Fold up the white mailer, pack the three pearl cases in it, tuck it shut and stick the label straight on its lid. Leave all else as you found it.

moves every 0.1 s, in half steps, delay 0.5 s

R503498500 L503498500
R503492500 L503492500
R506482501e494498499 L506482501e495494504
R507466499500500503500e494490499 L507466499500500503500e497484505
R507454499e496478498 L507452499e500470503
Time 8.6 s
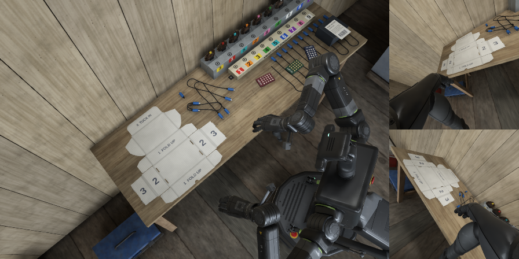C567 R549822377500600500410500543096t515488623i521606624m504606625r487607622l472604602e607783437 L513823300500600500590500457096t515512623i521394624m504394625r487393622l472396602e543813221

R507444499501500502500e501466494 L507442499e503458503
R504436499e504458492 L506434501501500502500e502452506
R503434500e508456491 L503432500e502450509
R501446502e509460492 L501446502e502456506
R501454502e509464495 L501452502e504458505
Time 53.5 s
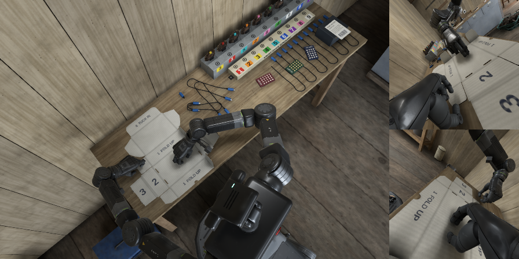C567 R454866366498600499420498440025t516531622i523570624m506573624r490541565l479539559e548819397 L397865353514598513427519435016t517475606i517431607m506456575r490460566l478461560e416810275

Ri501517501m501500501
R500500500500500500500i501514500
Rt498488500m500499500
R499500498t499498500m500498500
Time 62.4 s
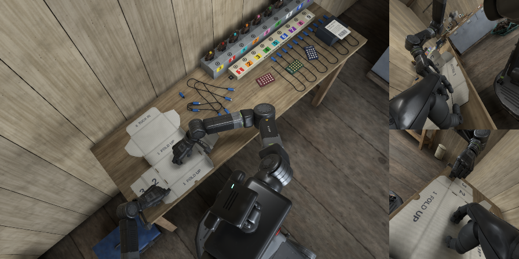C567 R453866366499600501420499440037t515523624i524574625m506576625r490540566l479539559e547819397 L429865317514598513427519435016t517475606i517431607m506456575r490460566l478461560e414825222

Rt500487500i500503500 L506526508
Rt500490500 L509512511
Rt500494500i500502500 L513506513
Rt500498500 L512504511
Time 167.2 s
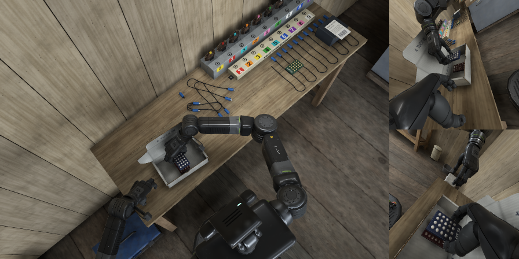C567 R448843361500600500417500444050t515512625i523577625m507577626r490543556l478541551e543801375 L418839316500600500457500410066t514494624i524413626m506413625r490460566l479461559e388801220

hold
hold
R503528500
R503560500
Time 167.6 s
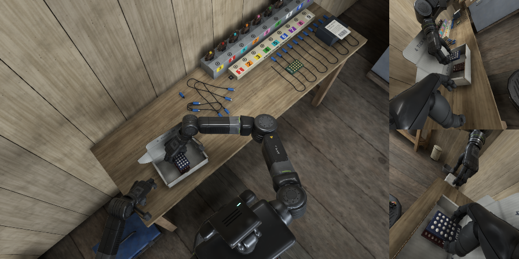C567 R448843361500600500417500444050t515512625i523577625m507577626r490543556l478541551e543801375 L418840316500600500457500410066t514494624i524413626m506413625r490460566l479461559e388801220

R506584501e501536489
R504582502e501532489
R503562500
R502540499
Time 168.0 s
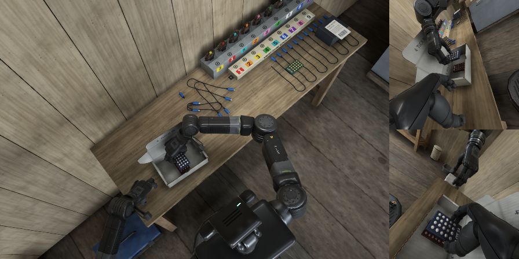C567 R448843361500600500417500444050t515512625i523577625m507577626r490543556l478541551e543801375 L418840317500600500457500410066t514494624i524413626m506413625r490460566l479461559e388801221

R503518497
R503508500
R503504500
R503500500
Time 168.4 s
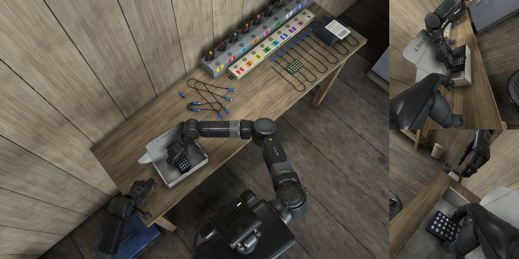C567 R448858362500600500417500444050t515512625i523577625m507577626r490543556l478541551e544806373 L418840317500600500457500410066t514494624i524413626m506413625r490460566l479461559e388801221

hold
hold
Rt500509499i500495499m500495499
Rt500499500i500499500m500499500
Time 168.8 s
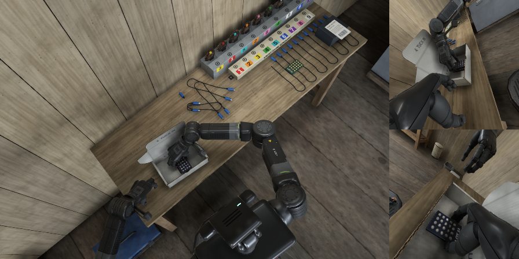C567 R448862362500600500417500444050t515512625i523577625m507577626r490543556l478541551e544809372 L418840316500600500457500410066t514494624i524413626m506413625r490460566l479461559e388801221

Ri500501500m500501500
Rt500499500i500502500m500502500
Rt500499500i500503500m500503500
Rt500498500i500503500m500504500
Rt500495500i500507500m500510500r500499502l500500502
Rt500497500i500507500m500511500r500498506l500499503
Rt500499500i500505500m499510500r500499505l501498506
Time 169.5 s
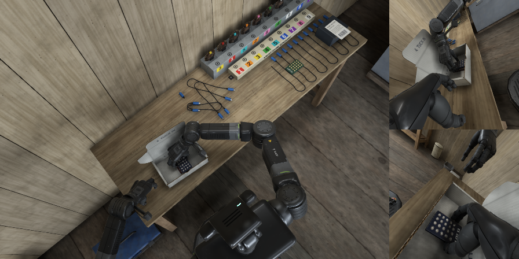C567 R448862362500600500417500444053t515509625i524578625m507578625r490543556l478541551e544809372 L418840317500600500457500410066t514494624i524413626m506413625r490460566l479461559e388801221

R502498499m500502500r500499503
R502486499m500498500r500500502l500500503
R502468499r500500502l500500502
R503450500m500498500r500500502l500500502
R503444500r500500502
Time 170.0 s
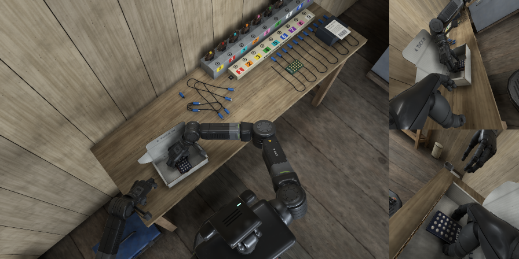C567 R448863362500600500417500444066t515506625i524586625m507588625r490541560l478541553e544809372 L418840317500600500457500410066t514494624i524413626m506413625r490460566l479461559e388801221

R503436500r500500502
R502428499
R502434499r500499501
R502462499
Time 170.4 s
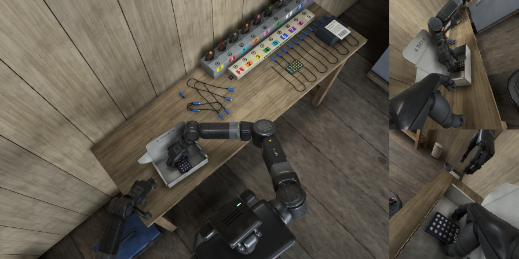C567 R448859362500600500417500444066t515506625i524587625m507588625r490541563l478539558e544808372 L418840317500600500457500410066t514494624i524413626m506413625r490460566l479461559e388801221

R503486500
hold
hold
R543494509500512500500t500495500i500506500m500506500e547492511
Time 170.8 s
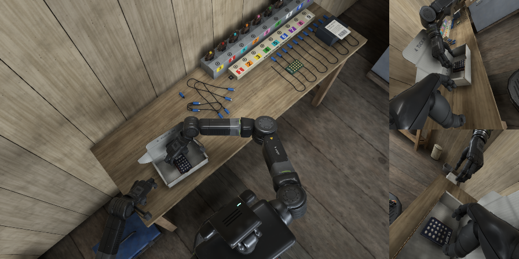C567 R448847362500600500417500444065t515506625i524587625m506587625r490541565l478539559e544804374 L418840317500600500457500410066t514494624i524413626m506413625r490460566l479461559e388801221

R583490518500524500500e597488515
R615486525500532500500m500504500
R618486523500532500500
R617488524500532500500
R613488525500532500500
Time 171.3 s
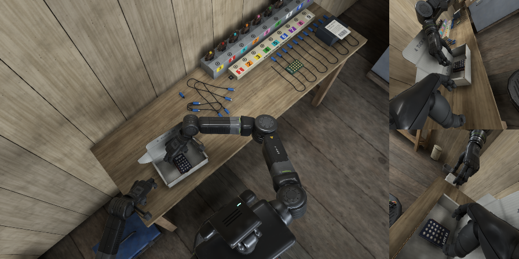C567 R448845362500600500417500444065t515506625i524587625m506587625r490540566l478539559e544802375 L418840317500600500457500410066t514494624i524413626m506413625r490460566l479461559e388801221

R613488525499532498500
R614488524499532498500
R614488524500532500500
R607488522500530500500
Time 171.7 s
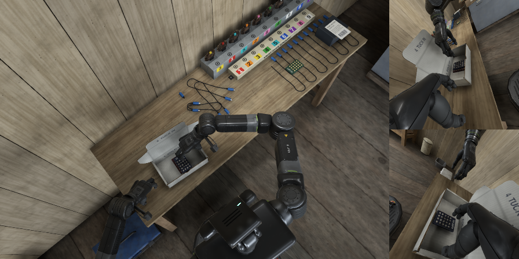C567 R466843366500600500409500459075t514502625i524592625m507592625r490540566l478539559e564799376 L418839317500600500457500410066t514494624i524413626m506413625r490460566l479461559e388801221

R571492515
R532496505499508498500
hold
hold
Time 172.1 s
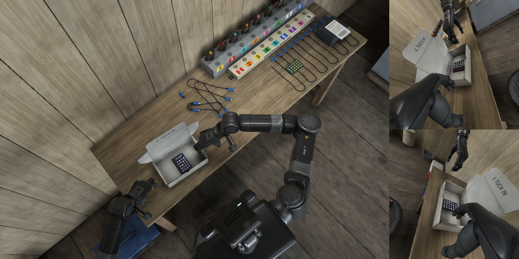C567 R487841370500600500402500479076t515501625i524592625m507592625r490540566l478539559e587796372 L418840317500600500457500410066t514494624i524413626m506413625r490460566l479461559e388801221

hold
hold
hold
B500495500
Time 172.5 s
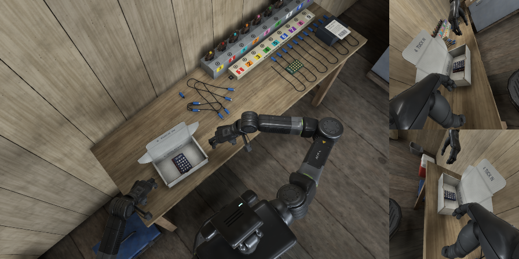C567 R502839373500600500400500492076t515501625i524592625m507592625r490540566l478539559e602792365 L419839316500600500457500410066t514494624i524413626m506413625r490460566l479461559e388801221

B500486499
B501475499
B501465498
B501456498
B501448497
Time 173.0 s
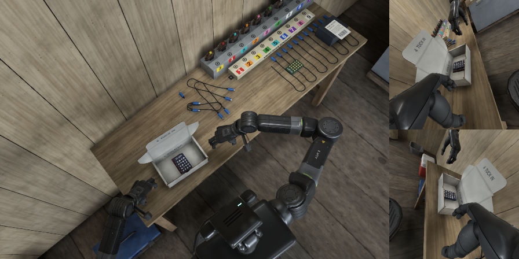C567 R501839373500600500400500492076t515501625i524592625m507592625r490540566l478539559e602792366 L418840317500600500457500410066t514494624i524413626m506413625r490460566l479461559e388801221

B502442498
B502437497
R500498500 B502433497
B502431496
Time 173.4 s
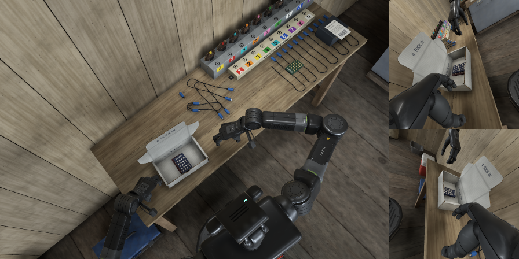C567 R508839378501600500400501493076t515501625i524592625m507592625r490540566l478539559e609792370 L425840322500600501456501410066t514494624i524413626m506413625r490460566l479461559e395801227

B502432497
B502433497
B501436497
B501441497
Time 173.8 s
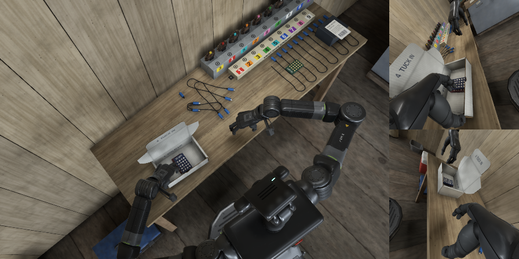C567 R528839392500600500400500493076t515501625i524592625m507592625r490540566l478539559e629792383 L444840336500600500456500410066t514494624i524413626m506413625r490460566l479461559e413801241

B501447497
B502455498
B501463498
B501473499
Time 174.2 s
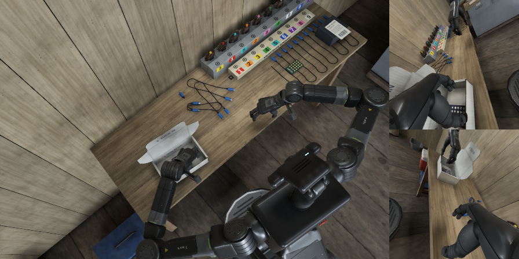C567 R552839408500600500400500494076t515501625i524592625m507592625r490540566l478539559e652792399 L468840353500600500455500411066t514494624i524413626m506413625r490460566l479461559e436801258

B500483499
hold
hold
hold
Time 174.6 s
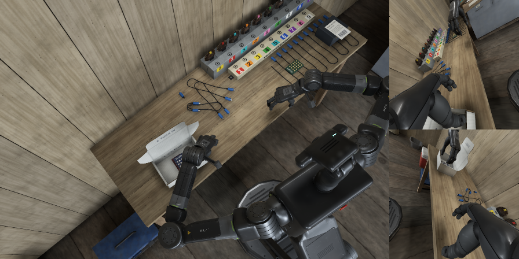C567 R572840421500600500400500495076t515501625i524592625m507592625r490540566l478539559e672792411 L488839367500600500454500411066t514494624i524413626m506413625r490460566l479461559e454801272

hold
hold
hold
hold
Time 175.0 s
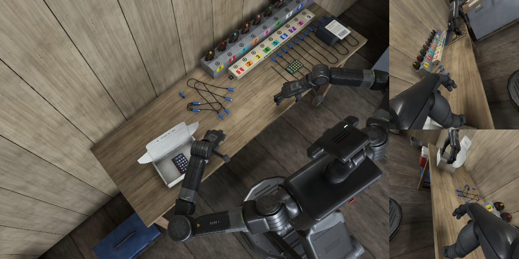C567 R579840426500600500400500496076t515501625i524592625m507592625r490540566l478539559e678792415 L494839372500600500454500411066t514494624i524413626m506413625r490460566l479461559e461801276

hold
hold
R514500537500514500500
R527500576500530500500
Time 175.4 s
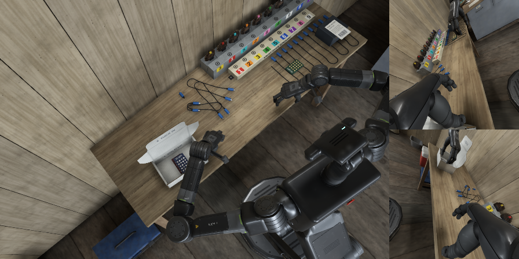C567 R578839425500600500400500495076t515501625i524592625m507592625r490540566l478539559e678792415 L493840371500600500454500411066t514494624i524413626m506413625r490460566l479461559e460801276

R538502605500540500500
R540502607500540500500
R540502607500540500500
R538502605502540499500
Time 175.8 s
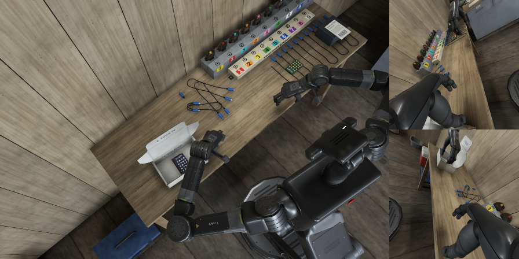C567 R578839425500600500400500496076t515501625i524592625m507592625r490540566l478539559e678792415 L494840371500600500454500411066t514494624i524413626m506413625r490460566l479461559e461801277

R537502604503540500500
R537502604503542500500
R538500605501542502500
R537500604500540500500
